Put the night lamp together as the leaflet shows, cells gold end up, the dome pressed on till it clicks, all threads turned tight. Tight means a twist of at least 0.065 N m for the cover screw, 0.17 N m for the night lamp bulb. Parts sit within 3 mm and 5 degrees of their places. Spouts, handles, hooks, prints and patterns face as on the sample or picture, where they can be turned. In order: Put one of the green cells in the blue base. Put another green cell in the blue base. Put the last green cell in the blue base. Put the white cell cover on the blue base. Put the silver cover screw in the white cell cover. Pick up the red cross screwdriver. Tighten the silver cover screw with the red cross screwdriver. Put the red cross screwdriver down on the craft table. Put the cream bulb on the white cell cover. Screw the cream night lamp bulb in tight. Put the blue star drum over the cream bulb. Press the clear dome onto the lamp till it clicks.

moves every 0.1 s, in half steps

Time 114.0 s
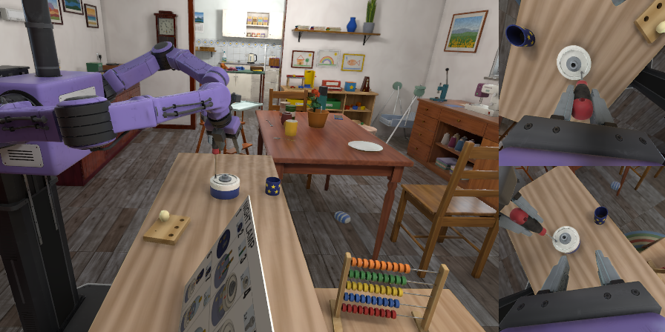C522 R489581486520582553594500465050e427539391 L473587520501600500404501471031e416517580

L501524503499626502500
L501524503499628502500
L501524503499628502500
L501524503499628502500
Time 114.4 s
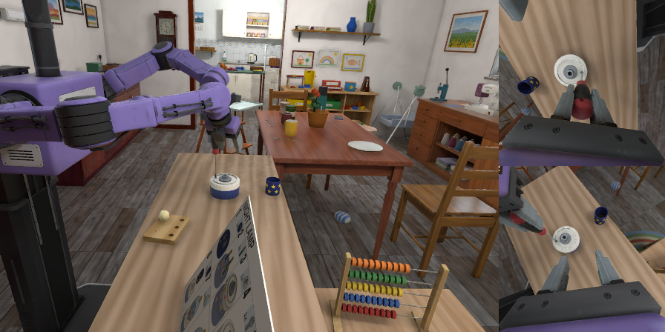C522 R489581487520582553594500465050e427539391 L472587520501600500412501548031e415517580

L501524503499626502500
L501524503499622502500
L501524503499598502500
L502524501499570502500
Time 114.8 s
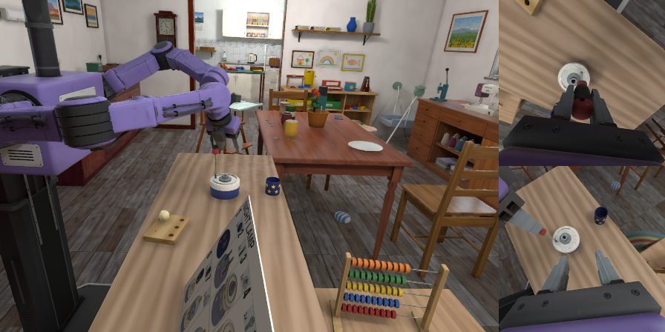C522 R489581487520582553594500465050e427539391 L472587520501600500468500595031e415517580

L502524501499550502500
L502524501499544502500
L501524503499544502500
L501524503499542502500
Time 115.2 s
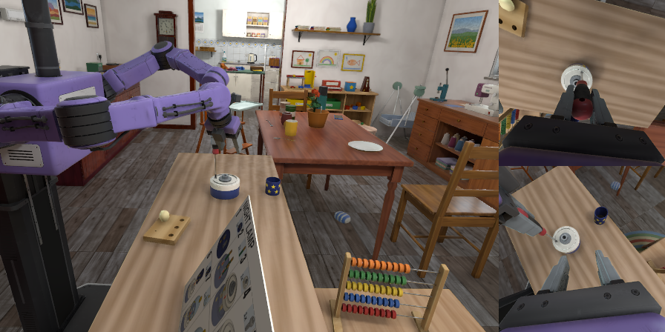C522 R489581487520582553594500465050e427539391 L472587520501600500497500600031e415517580

L501524503499528502500
L501524503499514502500
hold
hold
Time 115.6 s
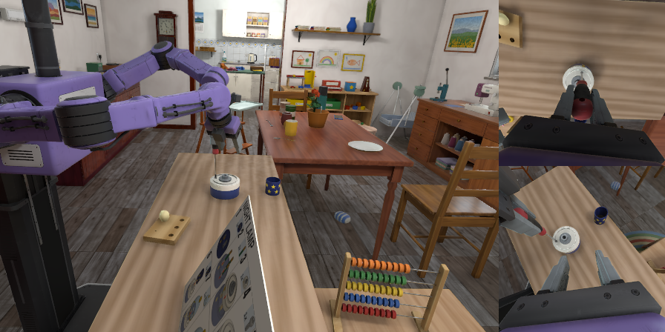C522 R489581487520582553594500465050e427539391 L472587520501600500509500600031e415517580

L502510501
L502498501499494502500
L502494501499456502500
L500494500500412500500
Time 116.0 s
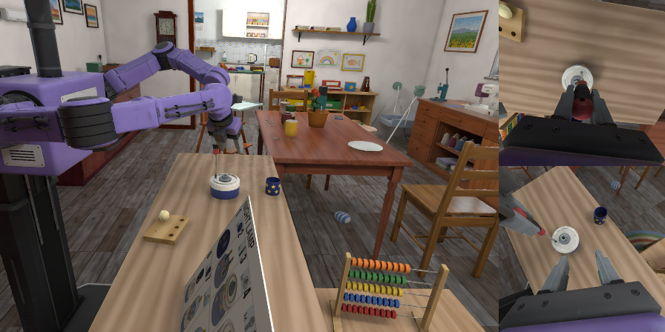C522 R490582487520582553594500465050e427539391 L473587520500600500494500600031e415517580

L498494499500384500500
L498496499500376500500
L500500500500374500500
L502502501500372500500
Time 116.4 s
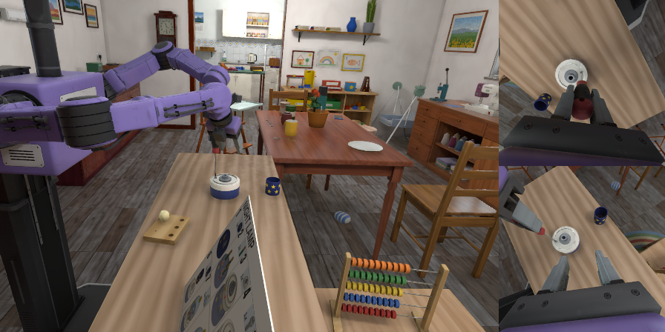C522 R489581487520582553594500465050e427539391 L473586520500600500425500566031e415517580

L502500501500372500500
L500498500501372498500
L500498500501374498500
L500500500500374500500
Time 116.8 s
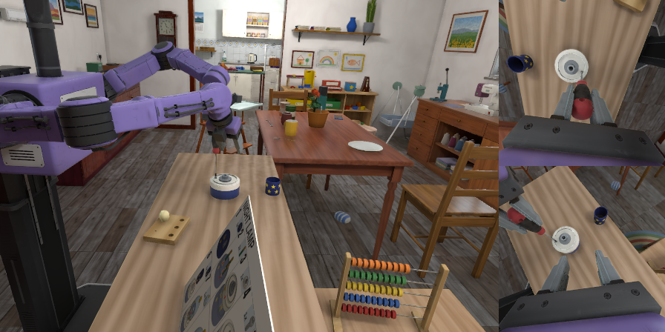C522 R489581487520582553594500465050e427539391 L473586520500600500400500501031e415517580

L500500500500372500500
L500500500500372500500
L500500500500372500500e499494497
L498500499500374500500
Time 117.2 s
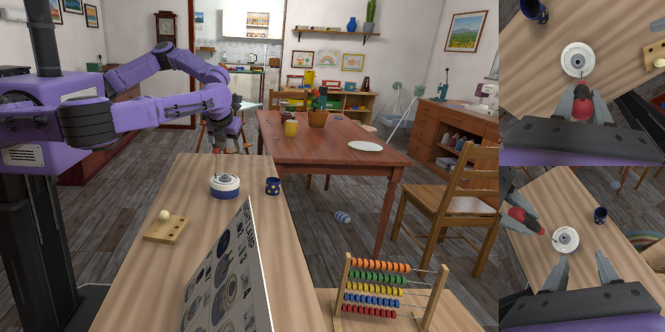C522 R489581487520582553594500465050e427539391 L473586520500600500438500421031e415517580

L500500500500372500500
L500498500501380498500
L500498500500418500500
L500498500500460500500
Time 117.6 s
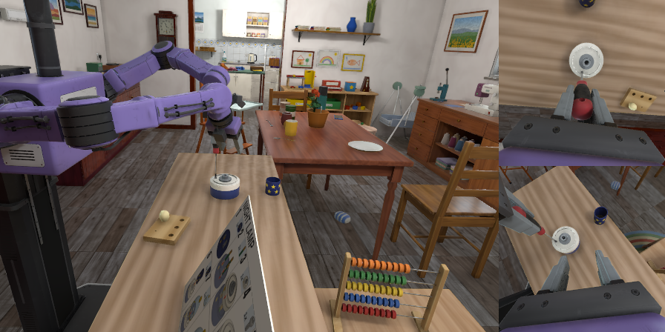C522 R489581487520582553594500465050e427539391 L473586520500600500498500400031e415516580

hold
hold
hold
L498516499500502500500
L498528499500512500500
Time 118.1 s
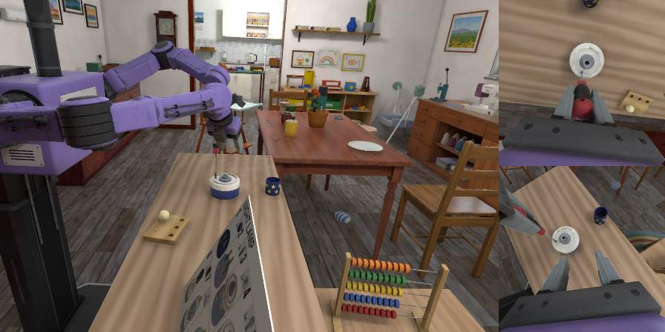C522 R489581487520582553594500465050e427539391 L473587520500600500500500400031e415517580

L500526500500548500500
L499524502500590500500
L501524503499618502500
L501524503499626502500
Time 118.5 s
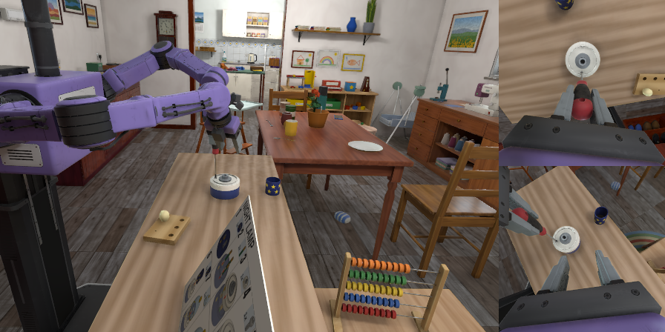C522 R489581486520582553594500465050e427539391 L473587520501600500456501410031e415517580

L502524501501628503500
L502524501499628502500
L501524503499628502500
L501524503499628502500
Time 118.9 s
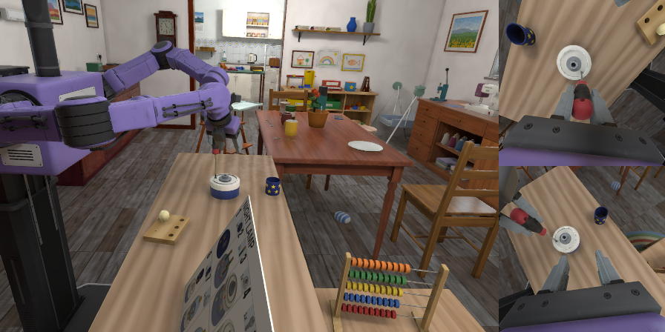C522 R489581487520582553594500465050e427539391 L473587520501600500405501469031e416517579

L501524503499628502500
L501524503499624502500
L501524503499598502500
L501524503499570502500
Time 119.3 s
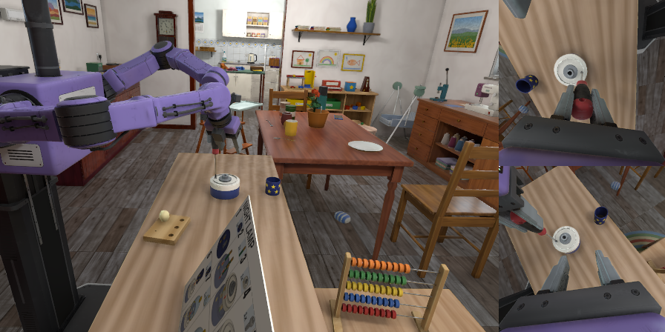C522 R489581487520582553594500465050e427539391 L472587520501600500409501542031e415517579

L501524503499552502500
L501524503499546502500
L501524503499544502500
L502524501499542502500
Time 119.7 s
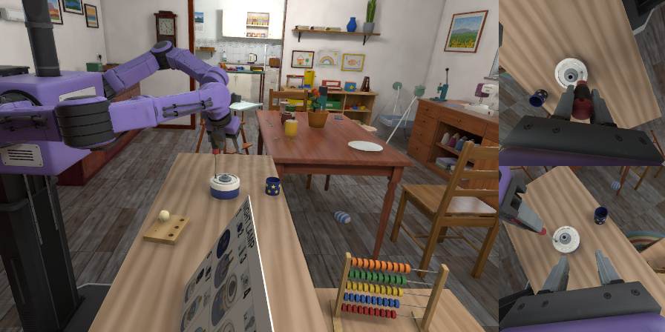C522 R489581487520582553594500465050e427539391 L472587520501600500424501565031e415517580

L502524501499542502500
L501524503499544502500
L501524503499544502500
L501524503499544502500
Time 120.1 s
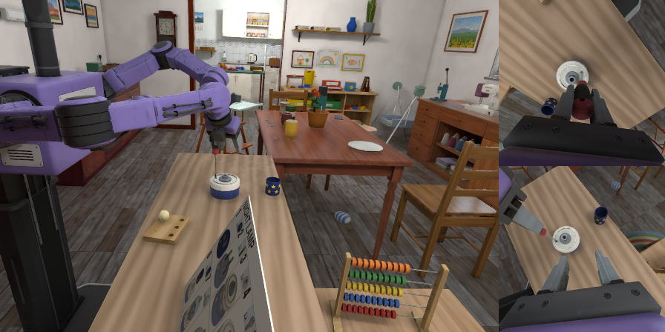C522 R489581487520582553594500465050e427539391 L472587520501600500444500583031e415517579

L501524503499542502500
L501524503499542502500
L501524503499544502500
L501524503499544502500
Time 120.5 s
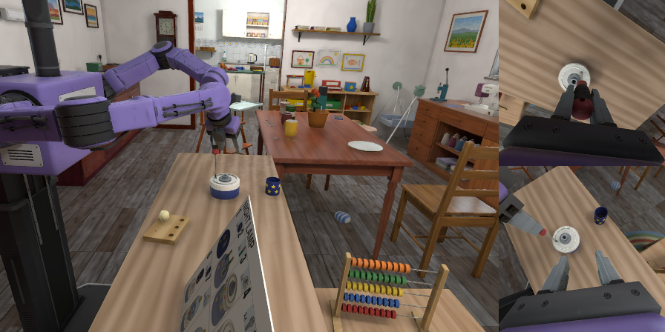C522 R489581487520582553594500465050e427539391 L472587520501600500470500596031e415517579

L501524503499544502500
L501524503499542502500
L501524503499542502500
L501524503499540504500
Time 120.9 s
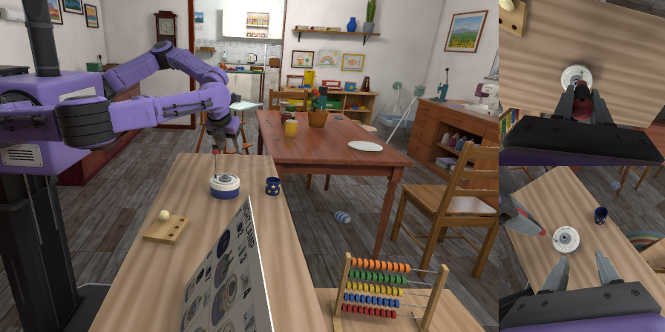C522 R489581487520582553594500465050e427539391 L472587520501600500497500600031e415517580

L501524503499530504500
hold
L502524501
hold
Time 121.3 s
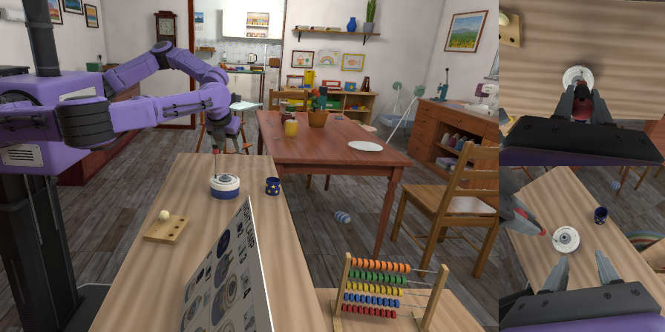C522 R489581487520582553594500465050e427539391 L472587520501600500509500600031e415517579

L501524503499500502500
hold
L501524503
L501522503
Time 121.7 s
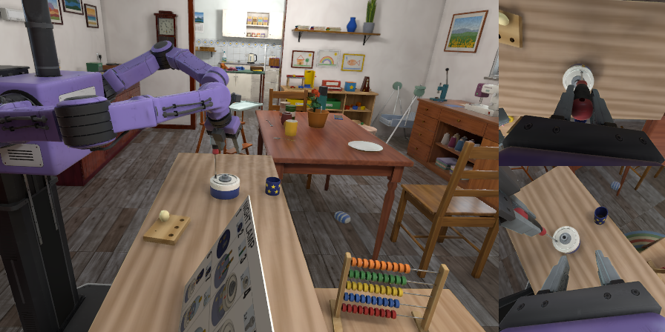C522 R489581487520582553594500465050e427539391 L472587520501600500509500600031e415517579

L501510503
L501498503499494502500
L502494501499456502500
L500494500500412500500
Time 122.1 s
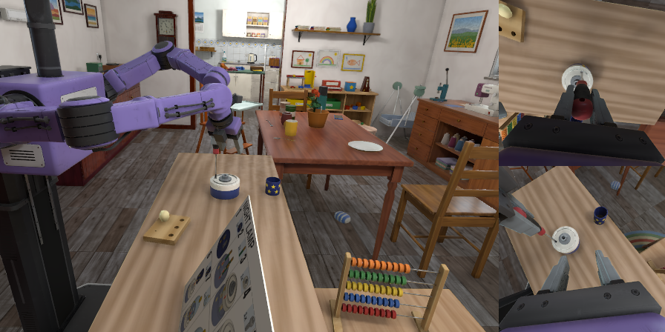C522 R490581487520582553594500465050e427539391 L473587520500600500493500600031e415517580

L498494499500384500500
L498498499500376500500
L500500500500374500500
L503500499500372500500
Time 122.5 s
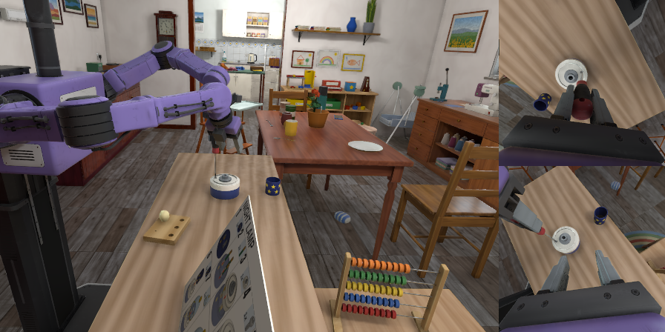C522 R489581487520582553594500465050e427539391 L473587520500600500425500566031e415516580

L501500498500372500500
L500500500500372500500
L500500500501374498500
L500498500501374498500
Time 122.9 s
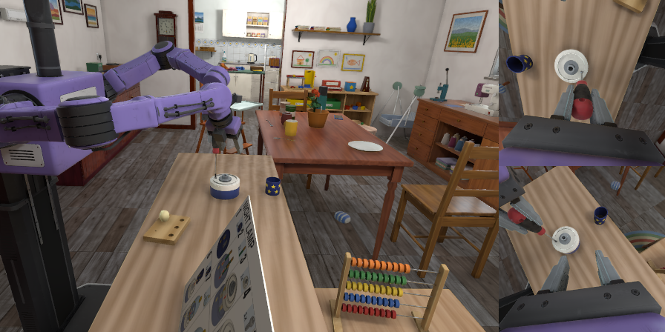C522 R489581487520582553594500465050e427539391 L473587520500600500400500491031e415517580

L500500500500374500500
L500500500500372500500
L500500500500372500500
L500498500500372500500
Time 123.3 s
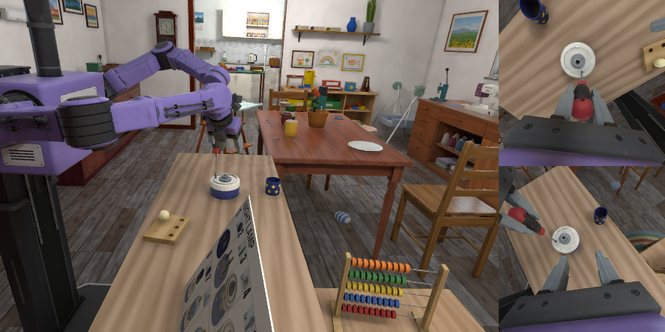C522 R489581487520582553594500465050e427539391 L473587520500600500430500428031e415517580

L499500502500372500500e499494497
L499500502500380500500
L500500500500418500500
L498498499500460500500
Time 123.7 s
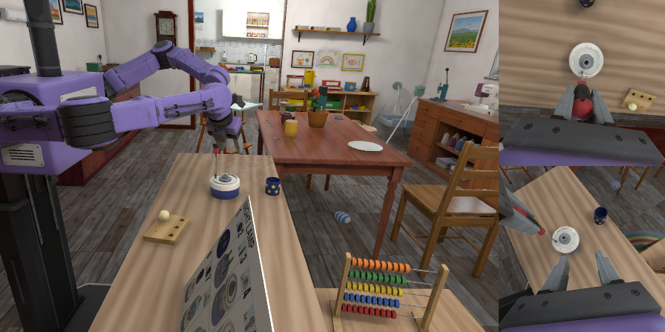C522 R489581487520582553594500465050e427539391 L473587520500600500498500400031e415516579

hold
hold
hold
L500514500500502500500
L500528500500512500500
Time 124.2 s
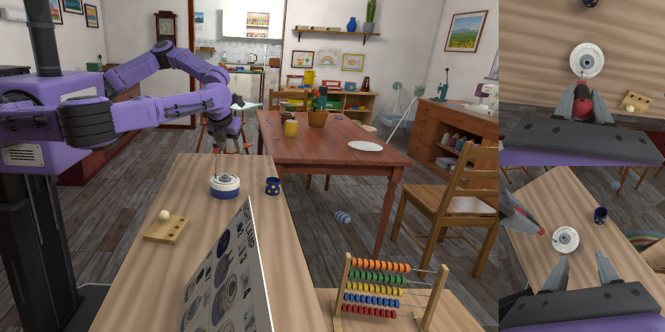C522 R489581487520582553594500465050e427539391 L473587520500600500500500400031e415516579

L500526500500548500500
L500524500500590500500
L502524501499618502500
L502524501499626502500
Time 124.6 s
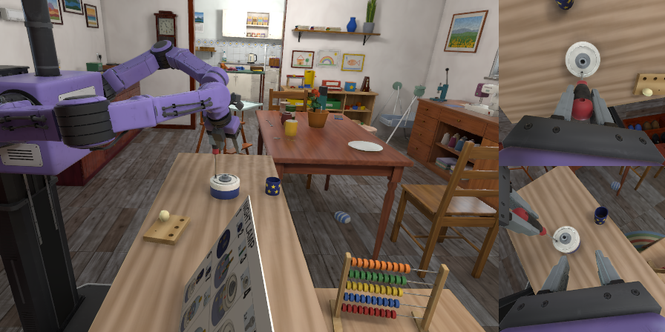C522 R489581487520582553594500465050e427539391 L473587520501600500456501410031e415516579

L502522501499628502500
L499522502499628502500
L499522502499630502500
L501522503499624502500
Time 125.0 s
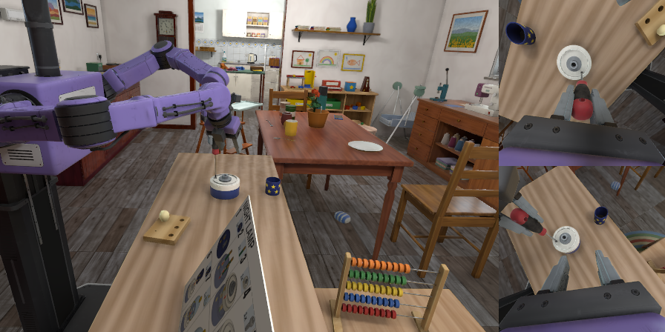C522 R489581487520582553594500465050e427539391 L473587520501600500405501468031e415517579

L504502501500496500500
hold
hold
L502502501
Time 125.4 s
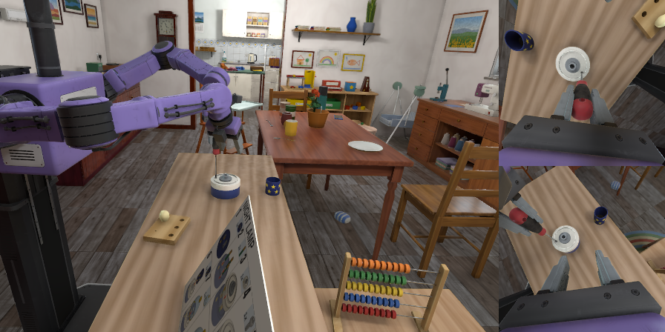C522 R490581487520582553594500465050e427539391 L473587520500600500406500467031e415517579

hold
hold
hold
L501510503
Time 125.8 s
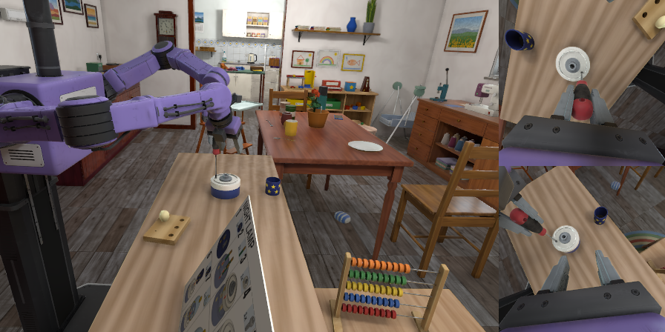C522 R489581487520582553594500465050e427539391 L473587520501600500406501467031e415516579

L499516502500502500500
L499518502500512500500
L501518503501526503500
L501518503501536503500
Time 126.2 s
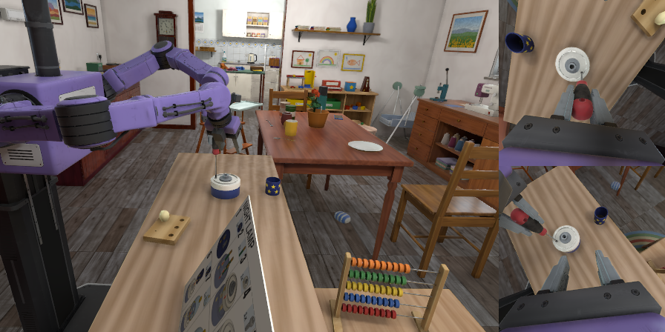C522 R489581487520582553594500465050e427539391 L473587520501600500405501470031e415517580

L501518503501538503500
L501518503499528502500
hold
hold
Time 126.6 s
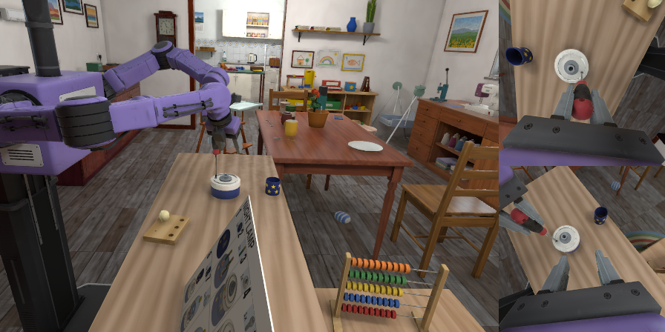C522 R489581487520582553594500465050e427539391 L473587520501600500401501489031e415517580

hold
L499496502
L499476502497506501500
L501466504488512505500
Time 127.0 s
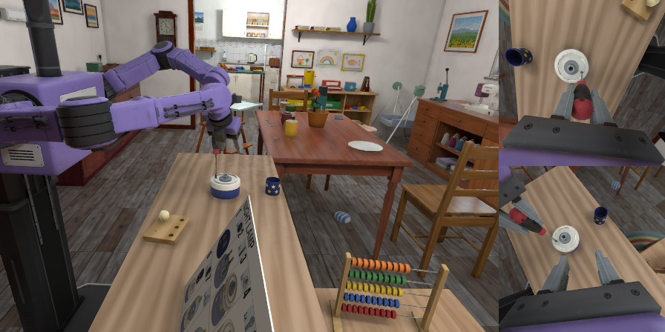C522 R489581487520582553594500465050e427539391 L473587520500600499400500490031e415516580

L500468506477518507500
L499484510468522509500
L498496512465524510500
L501504511464524508500
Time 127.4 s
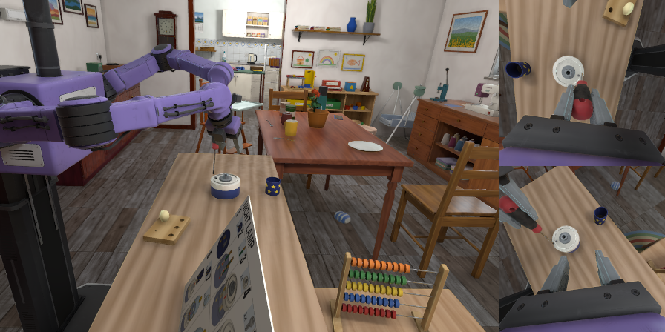C522 R489581487520582553594500465050e427539391 L473583522494598482400494504031e413520586

R499502504 L501506511464522508500
R486502519 L501506511465522506500
R473500540 L499506510465522504500
R457500564 L499508510463522503500
